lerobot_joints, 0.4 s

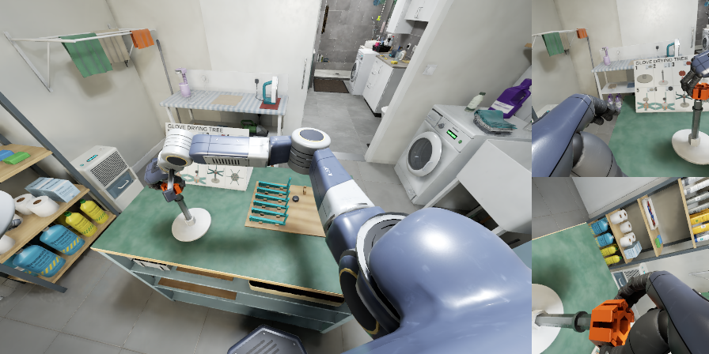R joints 16 89 -86 76 66 -55 -6, 618 26 1104, 38 -20 -90, 45 89 0, 52, tips 16 12 124, 24 79 125, 7 79 125, -10 43 56, -22 42 51. L joints 5 106 108 83 -56 -112 -87, 515 351 1168, 15 -58 -80, -92 21 -32, 96, tips 15 12 123, 21 -106 124, 4 -106 125, -13 -107 122, -28 -104 102. Torso joints 664. Base. Camera 107 -40 1530, 63 -36 -69, -50 -87 0
{"right_j1.pos": 15.7, "right_j2.pos": 88.9, "right_j3.pos": -85.6, "right_j4.pos": 75.9, "right_j5.pos": 65.6, "right_j6.pos": -55.3, "right_j7.pos": -5.7, "right_grip.pos": 54, "right_thumb_x.pos": 15.6, "right_thumb_y.pos": 11.7, "right_thumb_z.pos": 124.5, "right_index_x.pos": 24.0, "right_index_y.pos": 78.9, "right_index_z.pos": 125.1, "right_middle_x.pos": 6.8, "right_middle_y.pos": 78.7, "right_middle_z.pos": 125.3, "right_ring_x.pos": -9.8, "right_ring_y.pos": 42.6, "right_ring_z.pos": 55.6, "right_little_x.pos": -21.9, "right_little_y.pos": 41.8, "right_little_z.pos": 50.6, "left_j1.pos": 5.3, "left_j2.pos": 106.2, "left_j3.pos": 107.7, "left_j4.pos": 83.0, "left_j5.pos": -55.9, "left_j6.pos": -112.4, "left_j7.pos": -86.6, "left_grip.pos": 100, "left_thumb_x.pos": 15.0, "left_thumb_y.pos": 12.1, "left_thumb_z.pos": 123.1, "left_index_x.pos": 21.1, "left_index_y.pos": -105.7, "left_index_z.pos": 124.2, "left_middle_x.pos": 4.0, "left_middle_y.pos": -106.2, "left_middle_z.pos": 125.3, "left_ring_x.pos": -12.5, "left_ring_y.pos": -106.9, "left_ring_z.pos": 121.6, "left_little_x.pos": -28.1, "left_little_y.pos": -104.4, "left_little_z.pos": 102.2, "t1.pos": 664.4, "forward.pos": 0.0, "left.pos": 0.0, "turn_left.pos": 0.0}

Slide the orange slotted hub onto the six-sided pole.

{"right_j1.pos": 15.6, "right_j2.pos": 87.6, "right_j3.pos": -88.0, "right_j4.pos": 76.3, "right_j5.pos": 63.2, "right_j6.pos": -53.2, "right_j7.pos": -4.1, "right_grip.pos": 39, "right_thumb_x.pos": 16.4, "right_thumb_y.pos": 29.7, "right_thumb_z.pos": 122.3, "right_index_x.pos": 23.4, "right_index_y.pos": 70.5, "right_index_z.pos": 124.1, "right_middle_x.pos": 6.5, "right_middle_y.pos": 69.7, "right_middle_z.pos": 123.3, "right_ring_x.pos": -10.0, "right_ring_y.pos": 42.0, "right_ring_z.pos": 56.1, "right_little_x.pos": -21.2, "right_little_y.pos": 41.0, "right_little_z.pos": 51.0, "left_j1.pos": 5.3, "left_j2.pos": 106.2, "left_j3.pos": 107.7, "left_j4.pos": 83.1, "left_j5.pos": -55.9, "left_j6.pos": -112.4, "left_j7.pos": -86.7, "left_grip.pos": 100, "left_thumb_x.pos": 15.0, "left_thumb_y.pos": 12.0, "left_thumb_z.pos": 123.1, "left_index_x.pos": 21.1, "left_index_y.pos": -105.7, "left_index_z.pos": 124.2, "left_middle_x.pos": 4.0, "left_middle_y.pos": -106.2, "left_middle_z.pos": 125.3, "left_ring_x.pos": -12.6, "left_ring_y.pos": -106.9, "left_ring_z.pos": 121.6, "left_little_x.pos": -28.2, "left_little_y.pos": -104.4, "left_little_z.pos": 102.2, "t1.pos": 664.7, "forward.pos": 0.1, "left.pos": 0.0, "turn_left.pos": 0.0}
